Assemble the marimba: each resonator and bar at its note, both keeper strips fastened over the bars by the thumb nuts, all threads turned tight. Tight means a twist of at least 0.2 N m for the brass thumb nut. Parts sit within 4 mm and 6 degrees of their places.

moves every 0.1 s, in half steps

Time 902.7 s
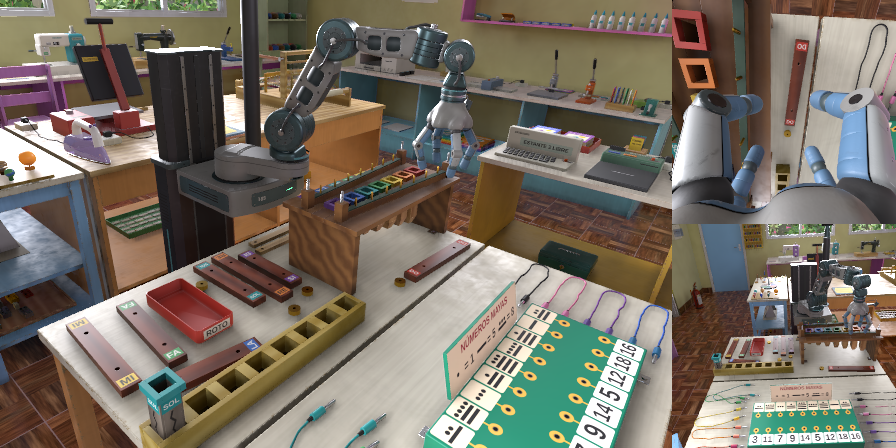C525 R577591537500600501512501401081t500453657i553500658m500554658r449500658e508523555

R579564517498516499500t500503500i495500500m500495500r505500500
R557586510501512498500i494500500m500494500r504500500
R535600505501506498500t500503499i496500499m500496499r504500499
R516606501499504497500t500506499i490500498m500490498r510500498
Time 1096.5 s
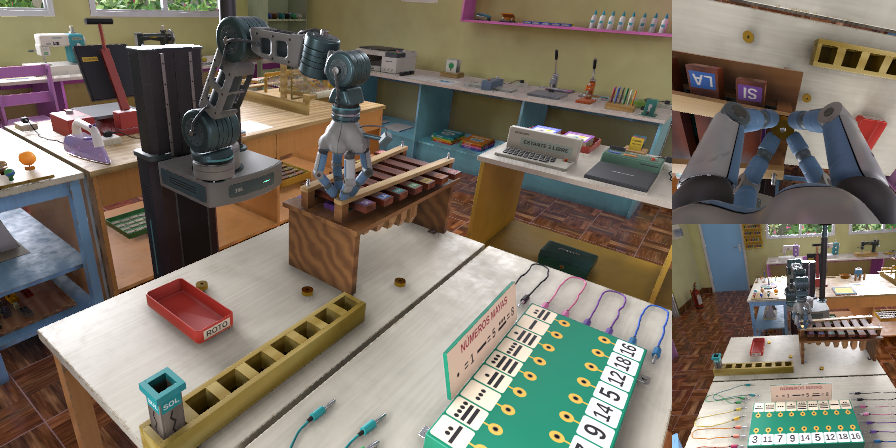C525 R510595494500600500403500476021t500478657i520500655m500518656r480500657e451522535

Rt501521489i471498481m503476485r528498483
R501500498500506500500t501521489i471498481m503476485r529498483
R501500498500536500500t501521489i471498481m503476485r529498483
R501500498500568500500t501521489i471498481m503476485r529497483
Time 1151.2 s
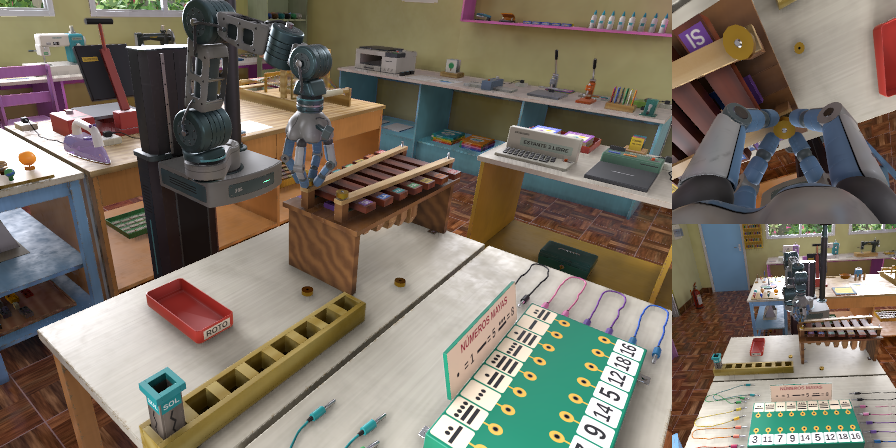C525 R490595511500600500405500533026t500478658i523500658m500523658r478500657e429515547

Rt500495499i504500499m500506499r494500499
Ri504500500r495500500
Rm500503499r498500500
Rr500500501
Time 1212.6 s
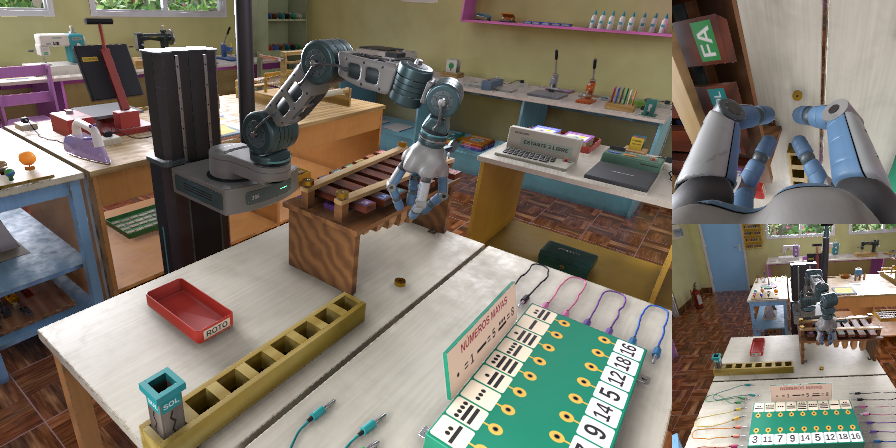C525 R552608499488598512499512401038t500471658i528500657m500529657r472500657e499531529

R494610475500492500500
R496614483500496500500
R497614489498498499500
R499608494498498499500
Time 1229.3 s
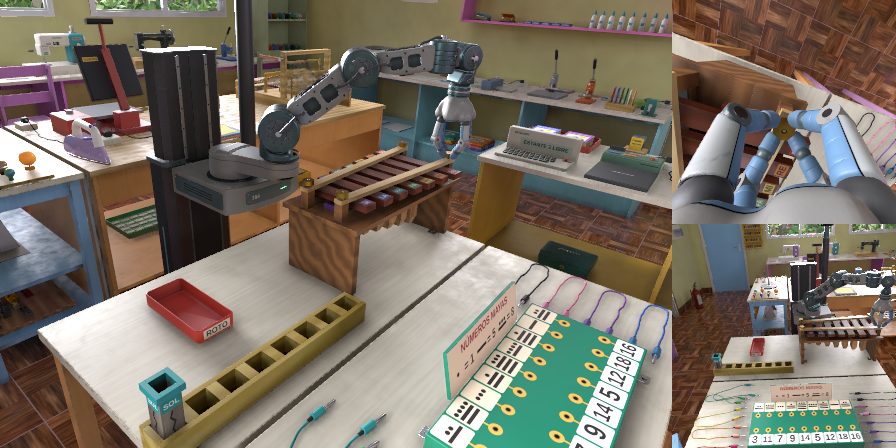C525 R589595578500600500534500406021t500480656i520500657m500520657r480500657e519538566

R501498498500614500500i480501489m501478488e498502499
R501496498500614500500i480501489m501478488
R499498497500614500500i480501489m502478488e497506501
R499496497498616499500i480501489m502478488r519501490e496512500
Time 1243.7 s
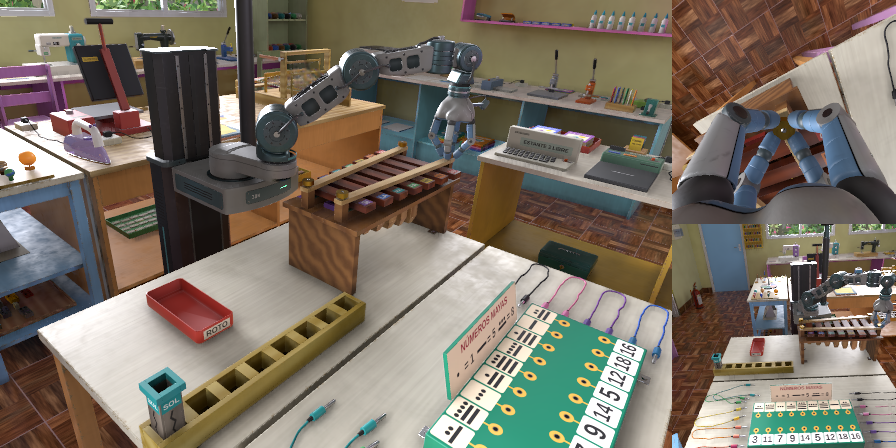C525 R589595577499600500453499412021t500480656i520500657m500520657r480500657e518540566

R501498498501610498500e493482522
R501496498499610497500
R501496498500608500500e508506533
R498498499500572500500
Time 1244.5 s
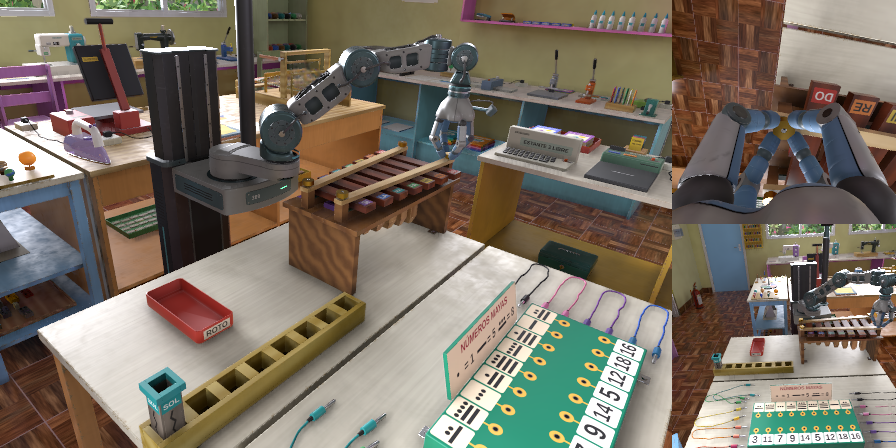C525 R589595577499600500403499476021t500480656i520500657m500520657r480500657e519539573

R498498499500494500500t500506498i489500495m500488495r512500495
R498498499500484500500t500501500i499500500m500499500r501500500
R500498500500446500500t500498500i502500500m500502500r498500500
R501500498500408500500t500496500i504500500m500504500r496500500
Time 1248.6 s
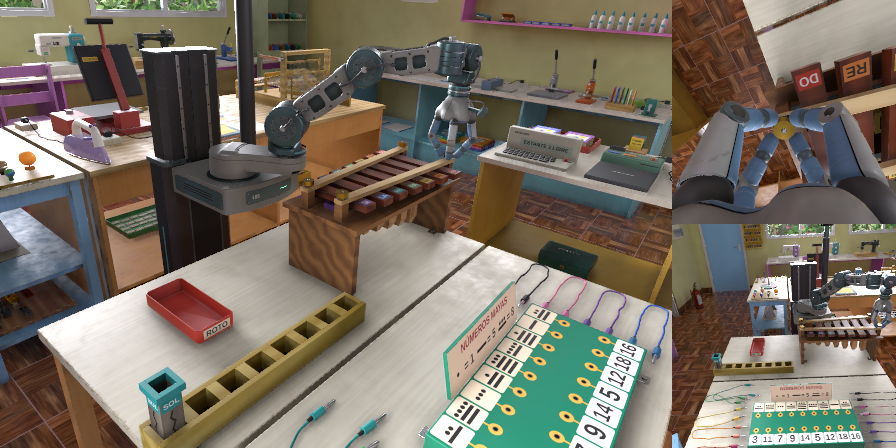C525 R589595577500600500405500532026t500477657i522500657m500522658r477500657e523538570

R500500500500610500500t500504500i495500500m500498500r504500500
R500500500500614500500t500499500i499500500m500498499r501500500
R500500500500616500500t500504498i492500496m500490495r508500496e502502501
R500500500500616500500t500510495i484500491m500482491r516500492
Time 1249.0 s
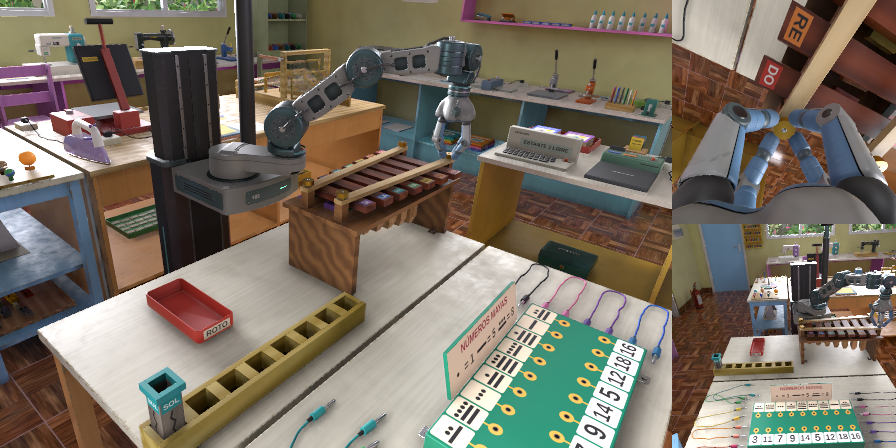C525 R589595577500600500458500591024t500479657i521500658m500522658r478500658e523538570

R500500500500614500500t500513493i479500488m500477488r521500489
R500500500500614500500r519500490
R500500500500616500500m500479489
R500498500500616500500t500511495
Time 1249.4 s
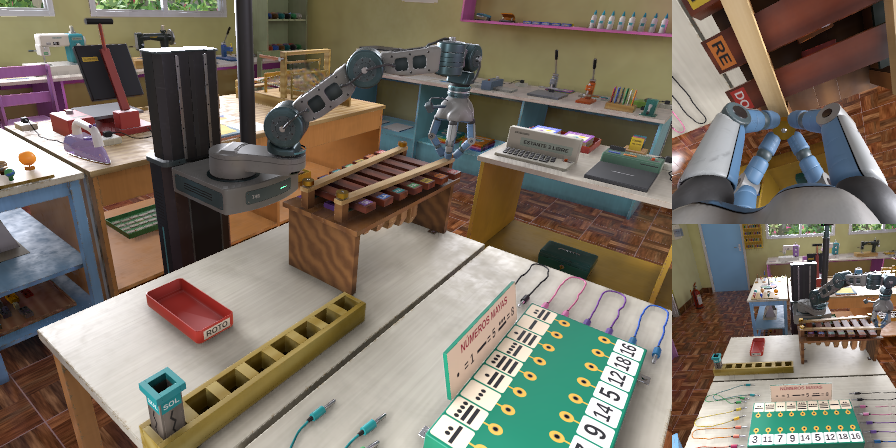C525 R589595577500600500539500592021t500480656i520500657m500520657r480500657e523539569

R501498498500614500500
R501498498500614500500
R501498498500616500500
R501498498501616498500
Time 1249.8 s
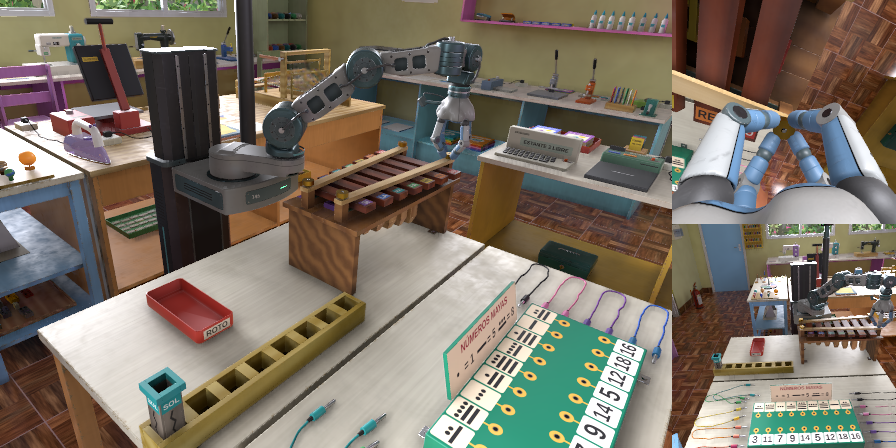C525 R589595578499600500594500533021t500480656i520500657m500520657r480500657e522539568

R501498498499614497500
R499498497500614500500
R501498498500616500500
R501498498500616500500
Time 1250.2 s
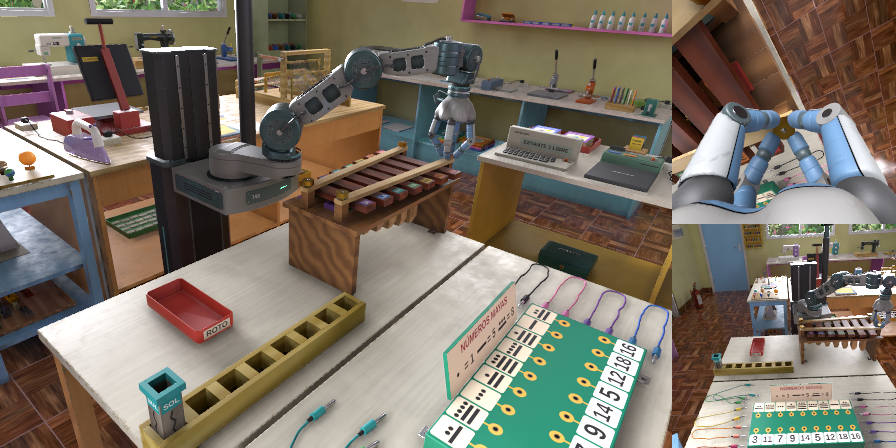C525 R589595578500600500588500452021t500480656i520500657m500520657r480500657e521539566

R499498497501614498500
R499498497501614498500
R499498497500616500500
R500498500500616500500e498502503
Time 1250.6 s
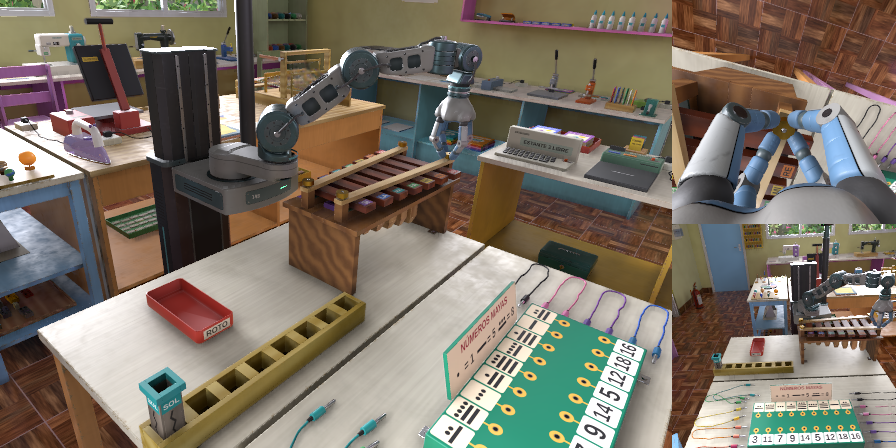C525 R589595577500600500523500403021t500480656i520500657m500520657r480500657e518538566

R500498500500614500500
R499498497500612500500e497510505
R500498500500612500500
R500498500500610500500
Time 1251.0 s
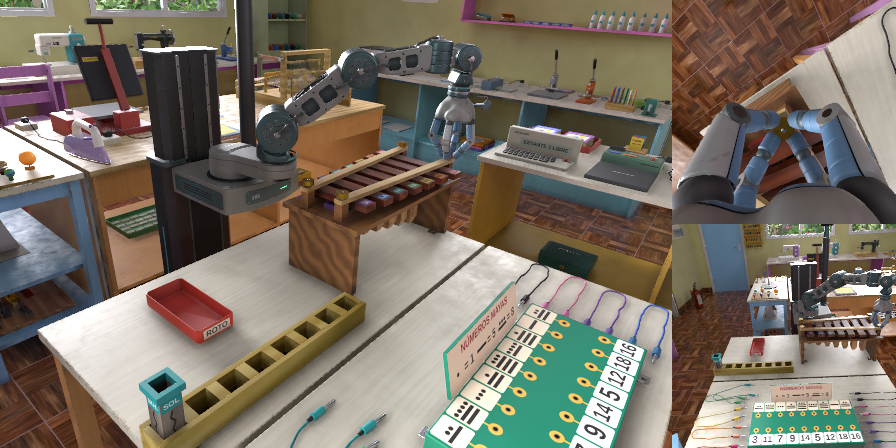C525 R589595577500600500444500417021t500480656i520500657m500520657r479500657e518539568

R500498500500612500500
R498498499498608499500e501490532
R498498499498572499500
R498498499498528499500
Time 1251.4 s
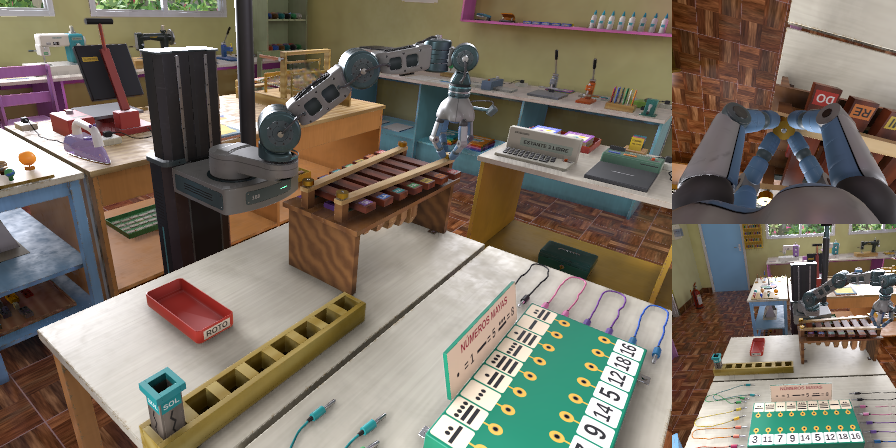C525 R589595577499600500404500473021t500480656i520500657m500520657r479500657e519539572

hold
hold
R498498499500496500500t500509496i484500492m500483492r516500492
R498498499500486500500t500504498i494500497m500493497r506500497
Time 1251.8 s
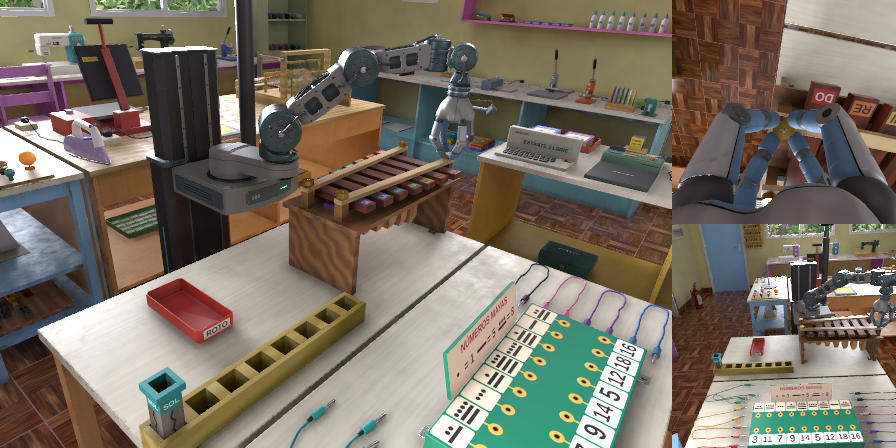C525 R589595577500600500404500474021t500480656i520500657m500520657r479500657e519539572

R500498500500452500500t500499500i501500500m500501500r499500500
R500498500500416500500t500497500i503500500m500503500r497500500
R500498500500398500500t500496500i504500500m500504500r496500500
R500500500500394500500e500516469
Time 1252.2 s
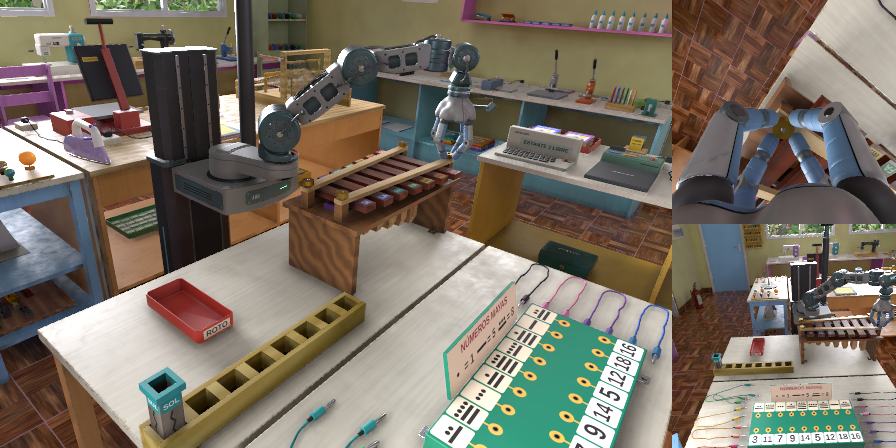C525 R589595577500600500429500429028t500476657i523500657m500523658r476500657e518538570

R500498500500394500500t500498500r498500500
R499498494500394500500t500499500r499500500
R501502498500394500500i502500500m500502500r499500500
R500504504500394500500
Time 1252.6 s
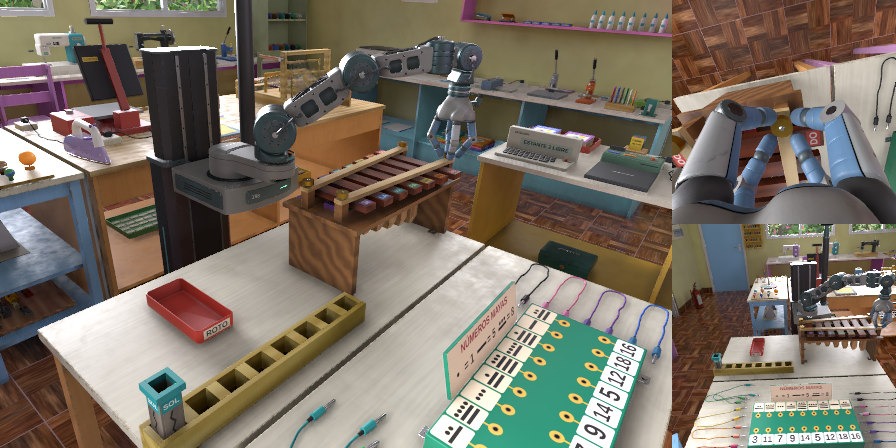C525 R589595577500600499499499400032t500474657i525500657m500525658r474500657e519541566

R499500502500394500500t500499500
R498500496502396501500t500499501
R498502499502396501500t500499501
R499502502500394500500r499500501
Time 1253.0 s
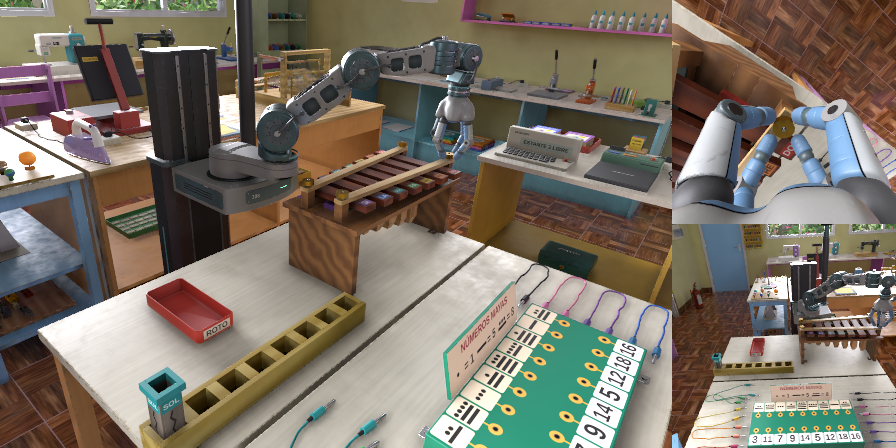C525 R589595577500600500569500427034t500473657i526500657m500527658r474500657e519539565

R499500497500394500500i501500500
R501500498500394500500r499500500
R501500503500394500500
R499500502500402500500e511498516
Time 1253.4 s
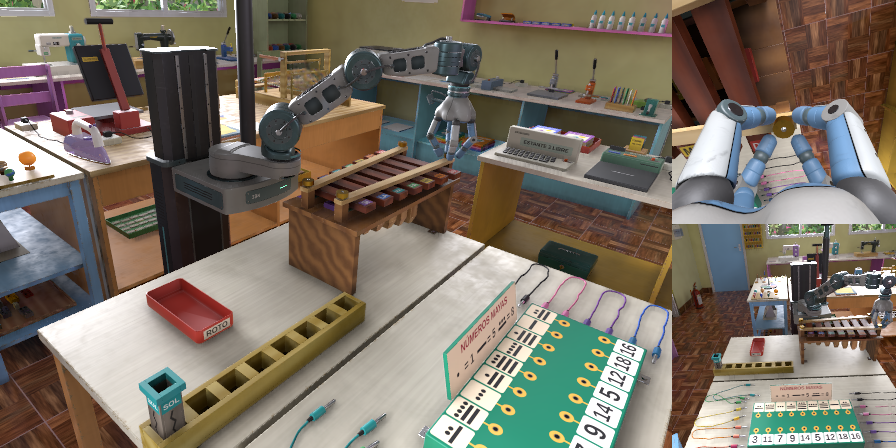C525 R589595577501600500600499497035t500473658i527500657m500527658r473500657e521539565

R498500499499438502500
R499500502499476502500
R498500499
hold
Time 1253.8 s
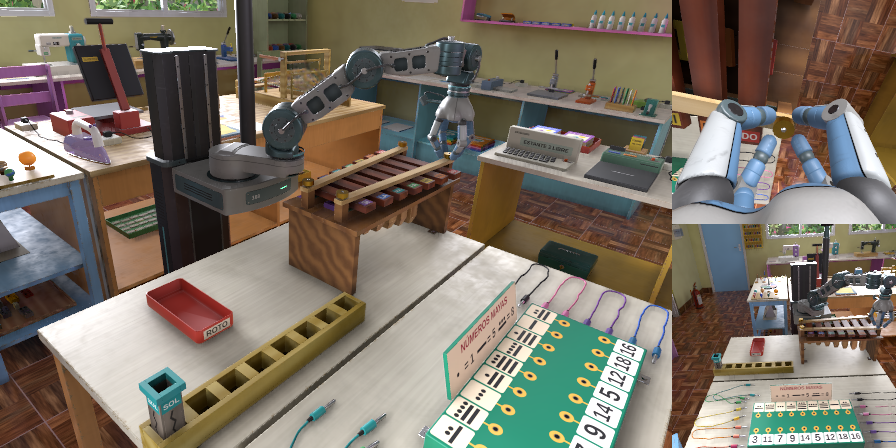C525 R589595577500600500597500525035t500473658i527500657m500527658r473500657e522539568

hold
Rt500505500i496500500m500494500r504500500
hold
Rt500505500i496500500m500494500r504500500
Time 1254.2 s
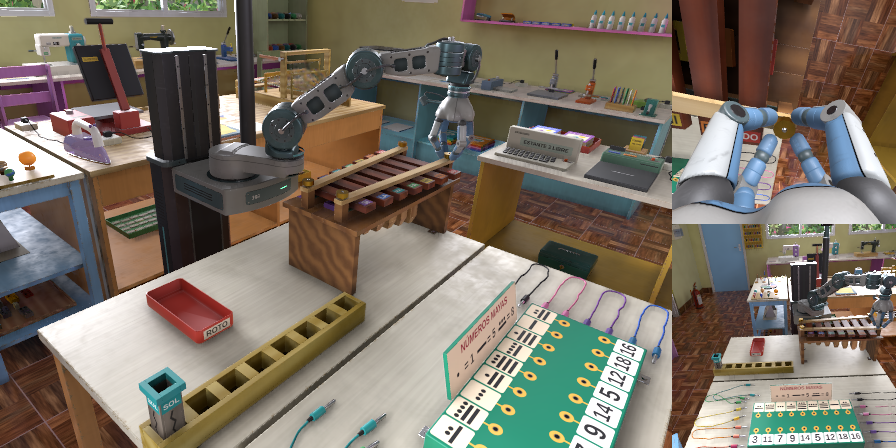C525 R589595577500600500597500524027t500477658i525500657m500523658r475500657e522539568

Rt500505500i496500500m500494500r504500500
Rt500501499i496500500m500499499r504500500
Rt500500499i501500500m500500499r504500500
Rt500505498i495500498m500492497r505500498
Rt500514494i483500491m500479490r516500491
Rt500517492i476500487m500473486r522500487
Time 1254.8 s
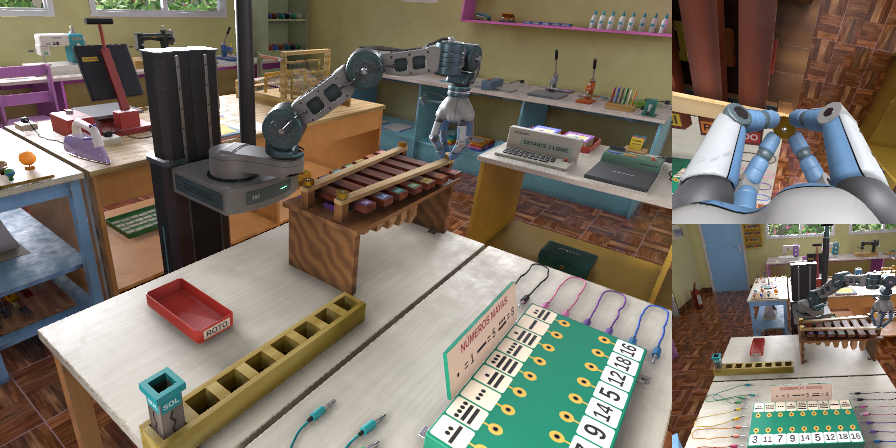C525 R589595577500600500597500524022t500480657i521500657m500521658r480500657e522539568

Rt500517491i476500487m500473485r523500487
Rt500519490i474500485m500470483r525500485
Rt500521489i471500483m500468480r528500483
Rt500521488i470500481m500466479r529500482
R500500500
R500500500500526500500
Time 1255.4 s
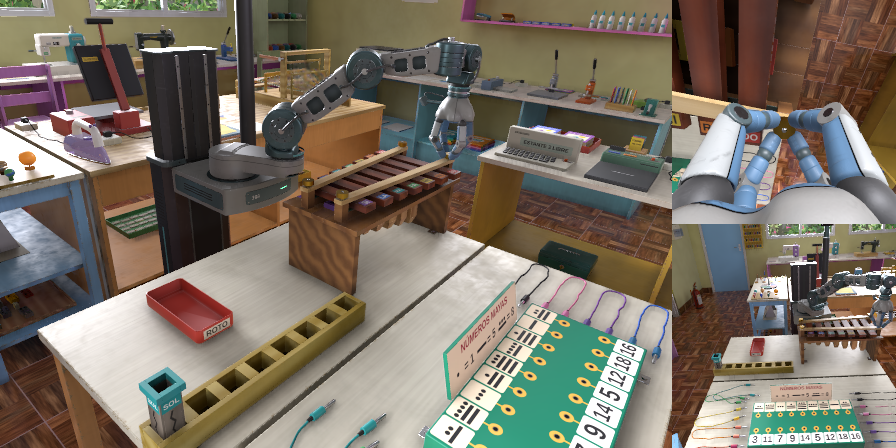C525 R589595577500600500597500523021t500480657i521500656m500520658r481500656e523539567

R500500500500570500500
R500500500500602500500
R500500500500614500500
R500500500500616500500
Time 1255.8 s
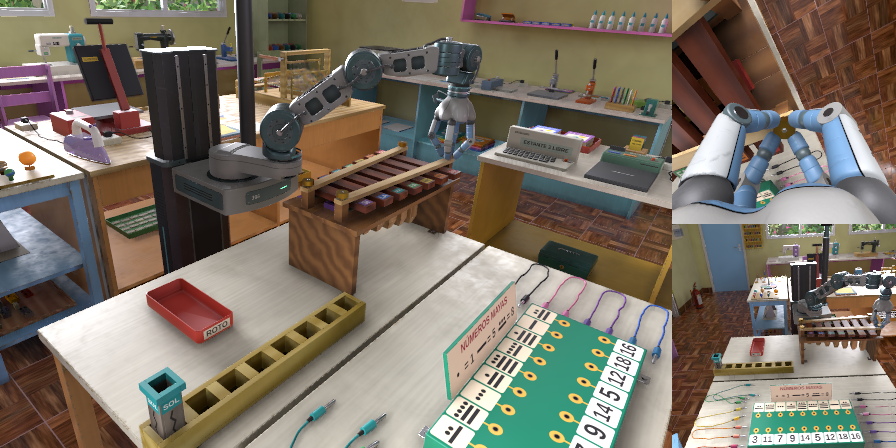C525 R588595577500600500589500455021t500480657i521500657m500520658r480500656e521539566

R500500500500616500500
R501500498501616498500
R503500499501616498500
R501498498500616500500
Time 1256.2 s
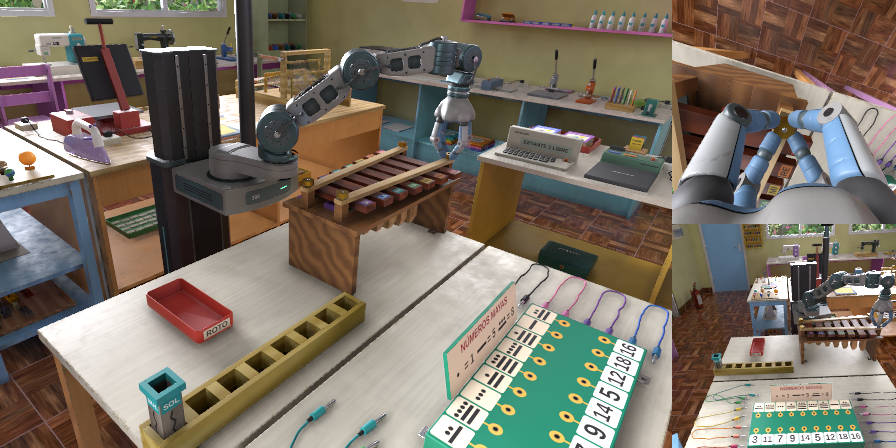C525 R588595577500600500528500404020t500480657i521500656m500520658r481500656e519539565

R503500499500616500500
R501500498500592500500
R501500498500550500500
hold
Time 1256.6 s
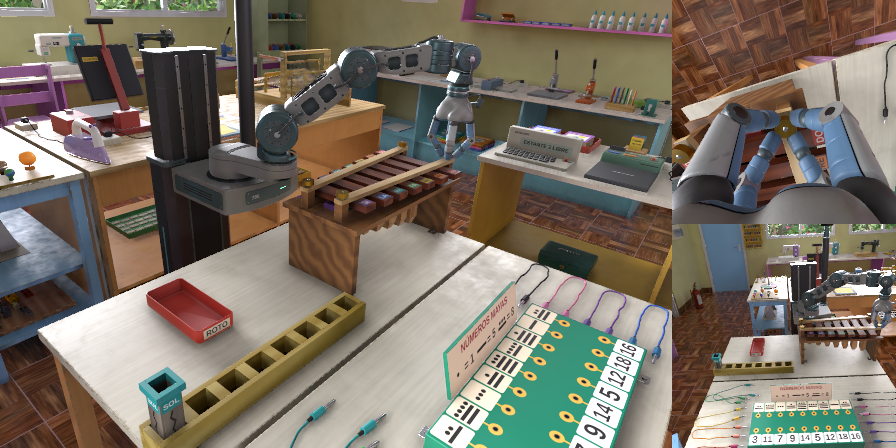C525 R588595578499600500478500402021t500480657i523500657m500520658r482500656e518538567

hold
R504500498
R504500498501510498500t500521489m501467478r526500483
R506500499501540498500i467500480m501467478e498502503
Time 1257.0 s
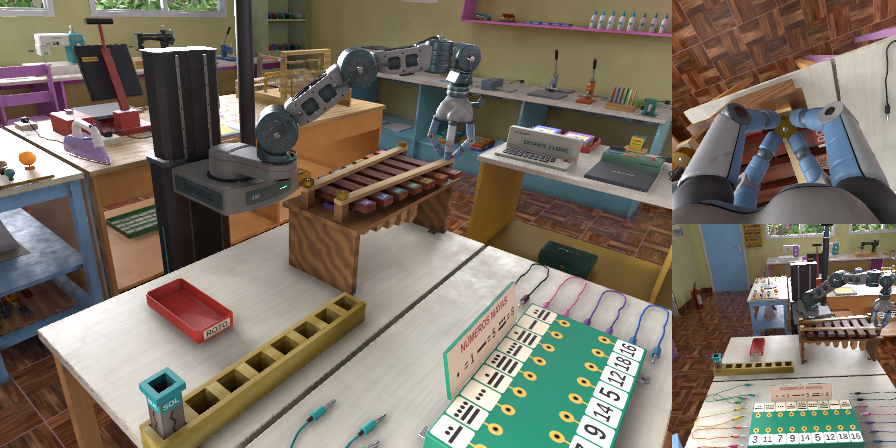C525 R588595578500600500472500404021t500480657i523500657m500520658r482500656e518538567

R504500498500566500500m502467478
R504500498500552500500i467500480m502467478
Ri470500482m502468479r528500483
Rm502468479r528500482
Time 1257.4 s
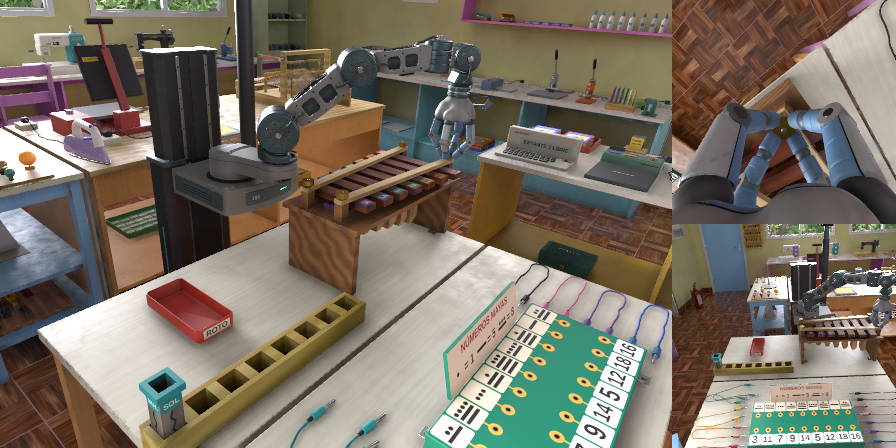C525 R588595577500600500447500415020t500480657i520500656m500519657r481500656e517538568

Rm502468479
Rm502468479
R501500498500526500500m502467479
R501500498500568500500m502467479
R501500498500576500500m502468479
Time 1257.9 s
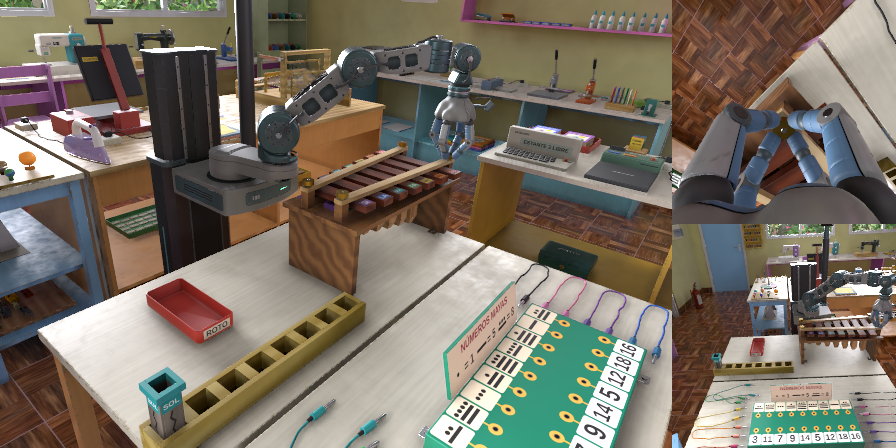C525 R589595577500600500431500428020t500480657i520500656m500520658r480500656e518539569

R500500500500544500500i471499482m502467478
R498500499i471499482m502466478r531499481
Ri472499483m502467479r532499481
Ri473499483m502467479r532499481
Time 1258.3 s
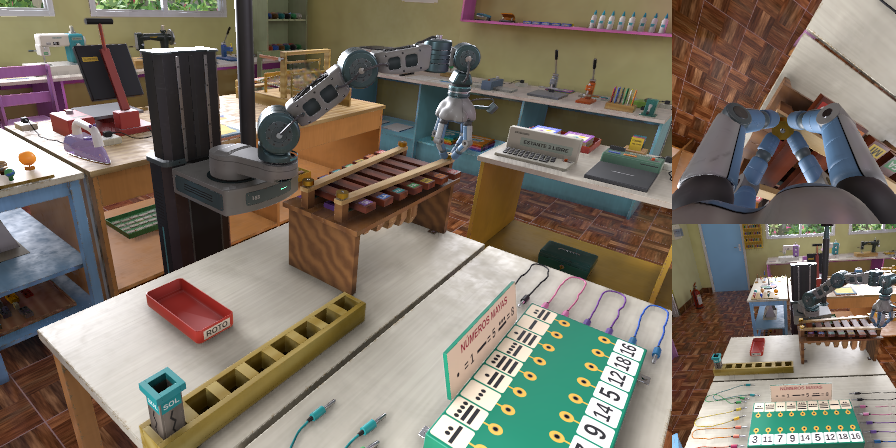C525 R589595577500600500420500441021t500479657i519500656m500520658r478500657e518539570

Rt500517492i479499488m501474485r525499486
R499500502t500506498i493500497m500491496r509500496
Rt500499500i501500500m500501500r499500500
Rt500497500i503500500m500504500r497500500
Rt500496499i505500500m500505500r496500500
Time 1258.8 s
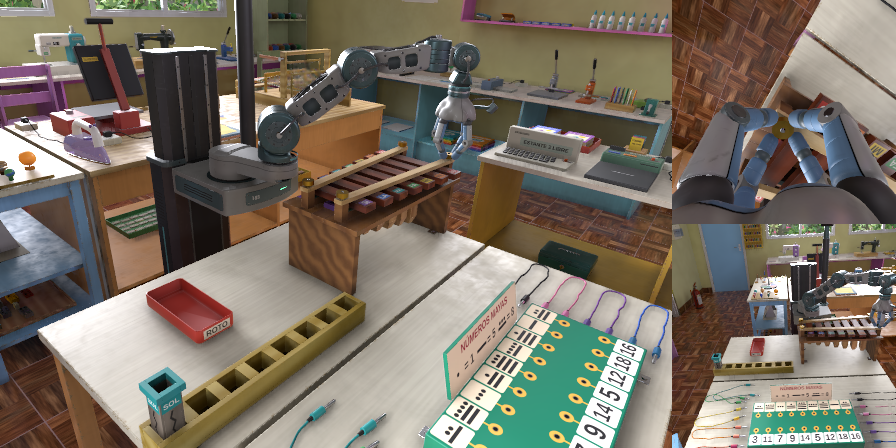C525 R589595577500600500419500442028t500476658i522500657m500523658r475500657e518539570

Rt500492499i509500500m500510499r492500500
R500500500500502500500t500494500i510500501r495500500
Ri505500501m500505500
Rm500501500
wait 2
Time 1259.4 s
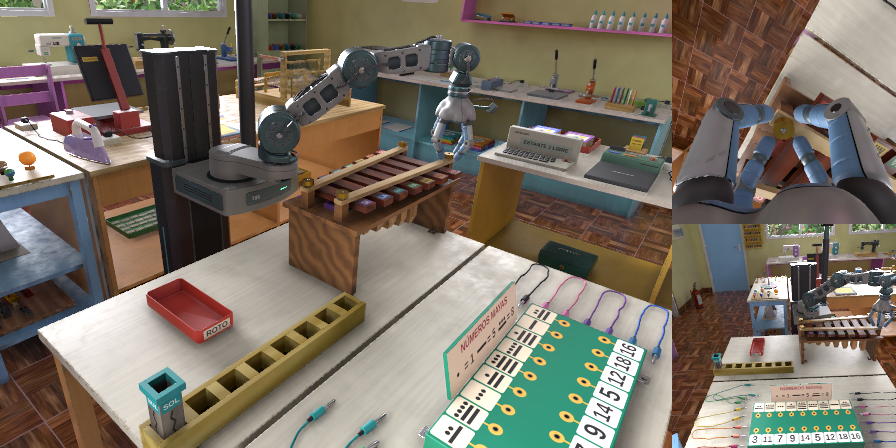C525 R589595577500600500418500443042t500469658i530500657m500531658r470500657e518539570

R487470501t500488500i512500500m500512500r488500500e486466515
R473440502t500481500i519500500m500519500r481500500e471438531
R452424505e451426545
R437428506e436432542
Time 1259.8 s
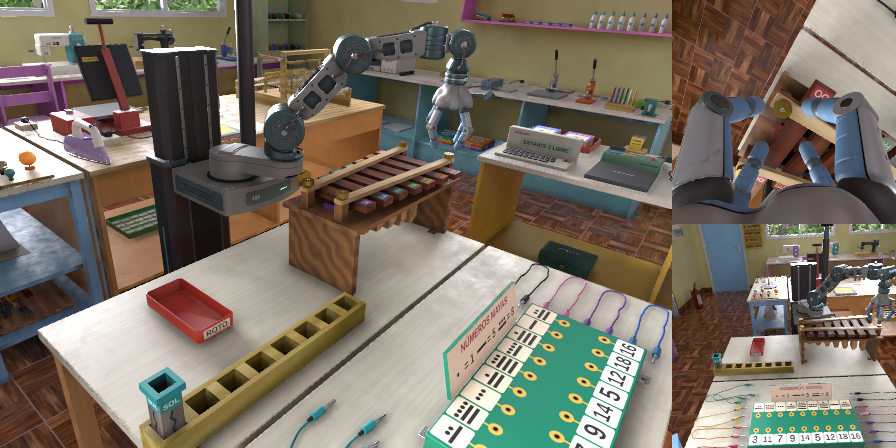C525 R584585578500600500418500442074t500453658i545500658m500546658r455500658e513529575

R427432507e428444533
R426436508e432458519
R437444506e445472508
R451456503
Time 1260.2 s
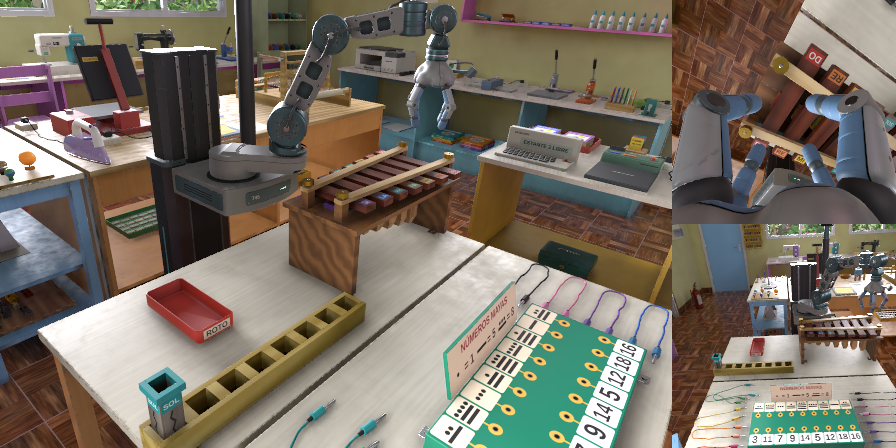C525 R570571579501600500418501442080t500451658i549500658m500550658r451500657e498519580

R473474502
hold
hold
hold
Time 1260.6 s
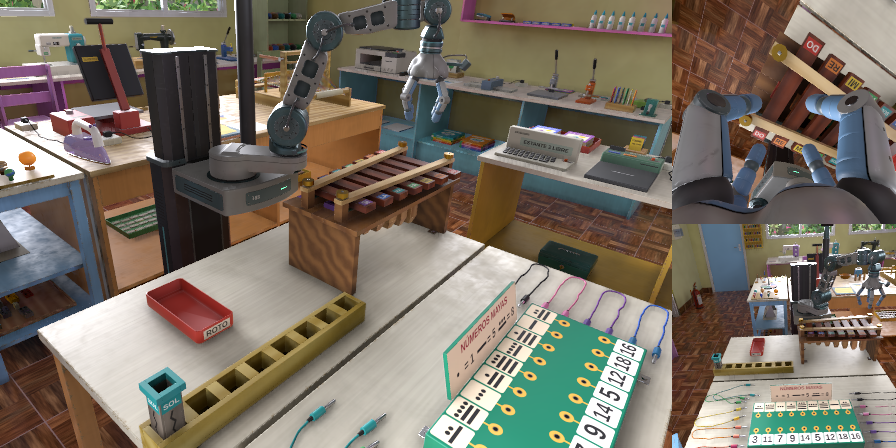C525 R566568579500600500418500442080t500451658i549500658m500550658r451500657e496518580

hold
hold
hold
hold
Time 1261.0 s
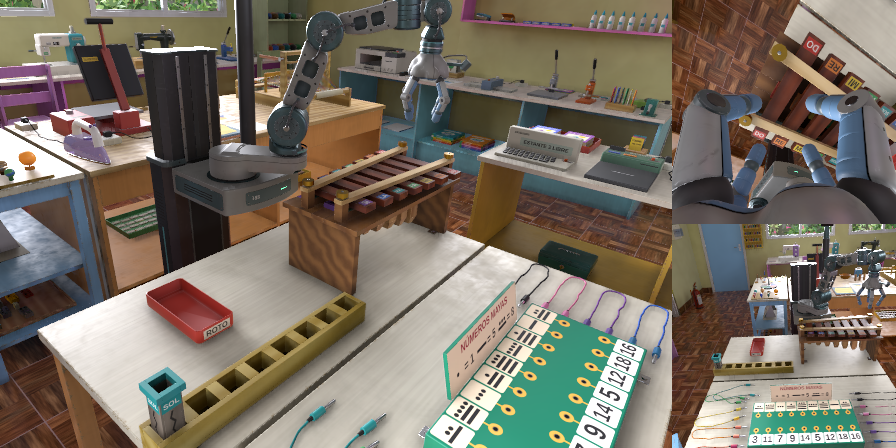C525 R566568579500600500418500442080t500451658i549500658m500550658r451500657e496518580

hold
hold
hold
hold
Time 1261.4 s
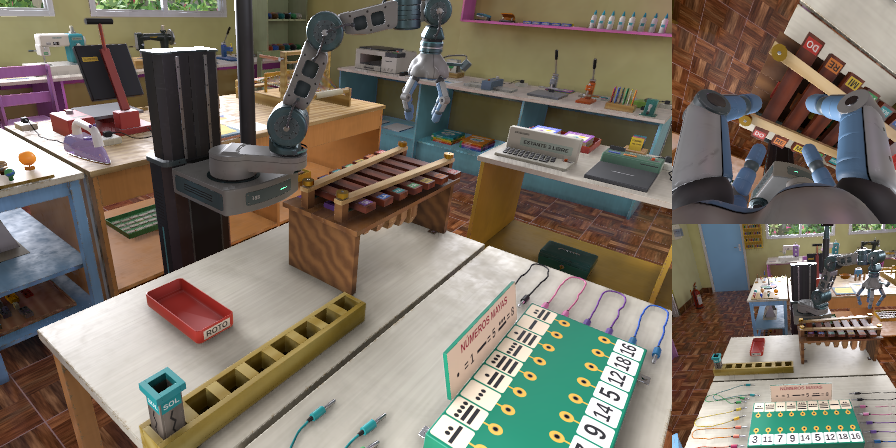C525 R566568579500600500418500442080t500451658i549500658m500550658r451500657e496518580

done
